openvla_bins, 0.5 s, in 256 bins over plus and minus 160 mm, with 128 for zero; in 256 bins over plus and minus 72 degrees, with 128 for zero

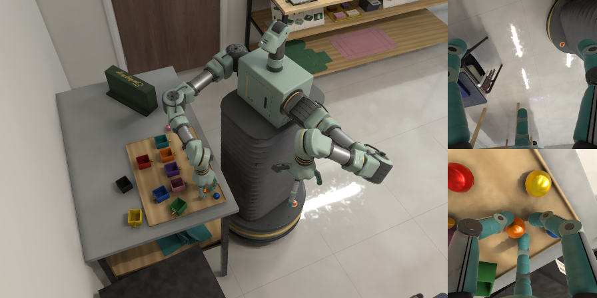R -76 174 1698, 8 61 79, 66 57 -50, 27, tips 0 -22 148, 16 9 147, -20 14 148. L 254 125 1377, -1 62 79, -62 -62 48, 142, tips 0 82 147, 71 -41 147, -71 -41 147. Base. Camera 1467, 1 -62 -79

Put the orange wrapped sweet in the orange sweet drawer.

85 75 133 128 124 124 16 128 133 127 123 125 126 132 125 126 128 128 128 128 128 128 255 128 128 128 128 128 128 128 128 128 128 128 128
